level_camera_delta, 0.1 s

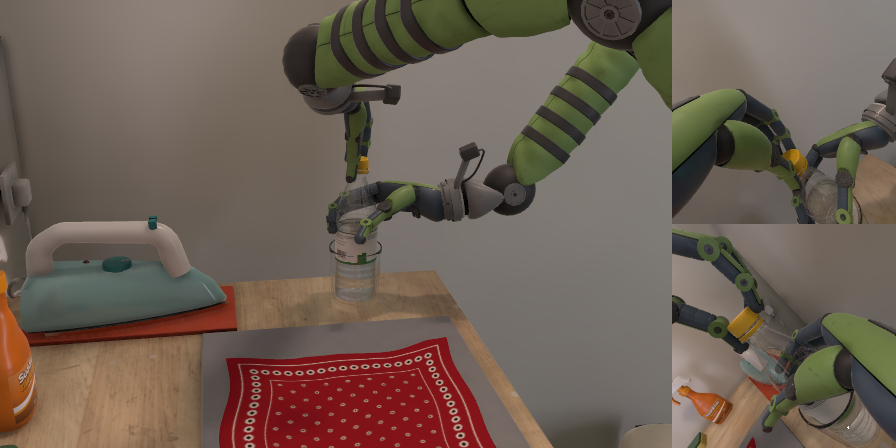R 24 409 993, -75 25 -62, -64 -1 77, 49, tips 15 8 147, 23 72 143, 6 71 145. L 29 321 1022, 7 94 33, -18 34 -92, 25, tips 15 -22 147, 24 -65 145, 6 -59 142. Camera 543, 0 38 93, 100 -1 0

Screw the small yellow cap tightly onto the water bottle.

R499501500499499499485t502519501i498483497m500496498 L502502500500501500486t499493500i499506498m500503499
